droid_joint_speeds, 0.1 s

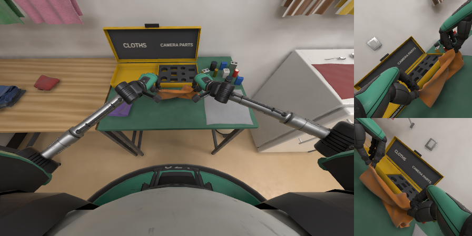R joints 42 48 -66 106 8 -37 58, 541 -95 100, 37 15 -92, 85 34 40, 0, tips 15 38 125, 21 50 125, 5 52 126, -12 47 122, -28 49 110. L joints 22 39 -41 111 10 -44 37, 529 102 114, 37 -13 -92, -86 31 -39, 0, tips 15 -37 125, 24 -51 126, 8 -50 126, -13 -47 122, -28 -49 109. Torso joints 327. Base. Head 0 57. Camera 90 0 567, 50 0 -87, 0 -100 0

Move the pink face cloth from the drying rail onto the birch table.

[-0.11, 0.06, -0.04, 0.13, 0.01, -0.10, 0.01, 1.00, 0.000, 0.000, 0.000, 0.000, 0.000, 0.000, 0.000, 0.000, 0.000, 0.000, 0.000, 0.000, 0.000, 0.000, 0.000, -0.26, 0.06, 0.03, 0.13, -0.21, 0.07, 0.11, 1.00, 0.000, 0.000, 0.000, 0.000, 0.000, 0.000, 0.000, 0.000, 0.000, 0.000, 0.000, 0.000, 0.000, 0.000, 0.000, 0.000, 0.000, 0.000, 0.00, 0.00, 0.00]
